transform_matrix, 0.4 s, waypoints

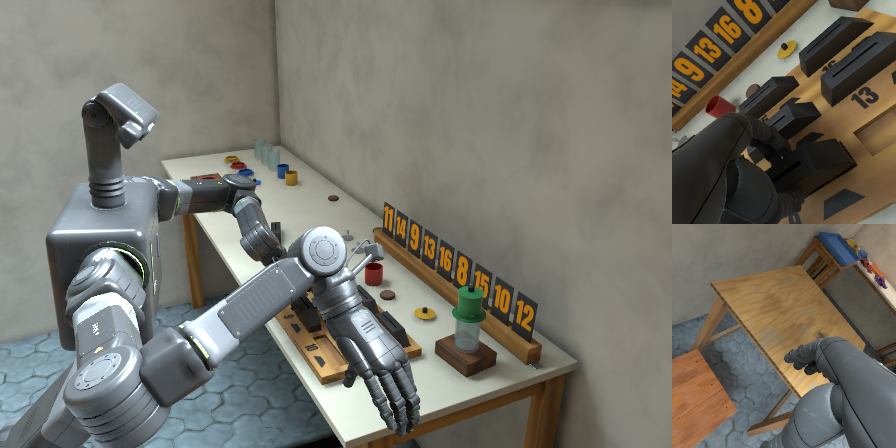R 425 -505 290, 1 1 -100, 57 -82 0, 96, tips 15 -12 123, 21 106 124, 4 106 125, -13 107 122, -28 104 102. L 413 144 57, 0 2 -100, -98 -21 -1, 27, tips 16 -25 124, 24 -67 125, 7 -67 126, -10 -43 56, -22 -42 51. Base. Camera 237 -1158 850, 18 90 -40, 98 -19 -1
right matrix: 0.823 0.568 0.006 0.425 0.568 -0.823 0.006 -0.505 0.009 -0.001 -1.000 0.290; gripper: 0.096; thumb: 0.015 -0.012 0.123; index: 0.021 0.106 0.124; middle: 0.004 0.106 0.125; ring: -0.013 0.107 0.122; little: -0.028 0.104 0.102
left matrix: 0.213 -0.977 0.004 0.413 -0.977 -0.213 0.015 0.144 -0.014 -0.007 -1.000 0.057; gripper: 0.027; thumb: 0.016 -0.025 0.124; index: 0.024 -0.067 0.125; middle: 0.007 -0.067 0.126; ring: -0.010 -0.043 0.056; little: -0.022 -0.042 0.051
base: 0.000 0.000 0.000

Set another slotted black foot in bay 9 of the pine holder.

left matrix: 0.214 -0.977 0.003 0.413 -0.977 -0.214 0.016 0.145 -0.015 -0.006 -1.000 0.046; gripper: 0.012; thumb: 0.017 -0.042 0.119; index: 0.023 -0.059 0.123; middle: 0.006 -0.057 0.122; ring: -0.010 -0.043 0.055
